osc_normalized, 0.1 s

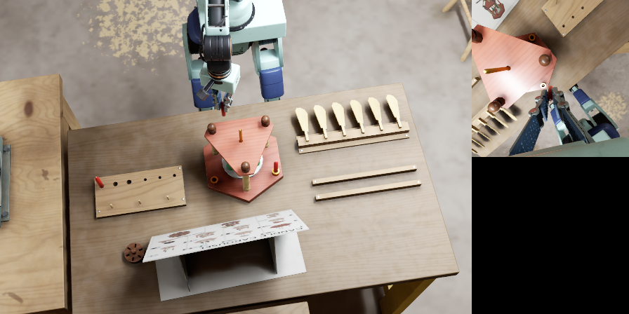R 378 -72 193, 0 -1 -100, -44 -90 1, 11. Base. Camera 1286 -96 1747, -43 2 -90, 14 99 -4

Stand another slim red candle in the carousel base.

[-0.006, 0.062, -0.115, -0.008, -0.001, 0.082, 1.00, 0.000, 0.000, 0.000]
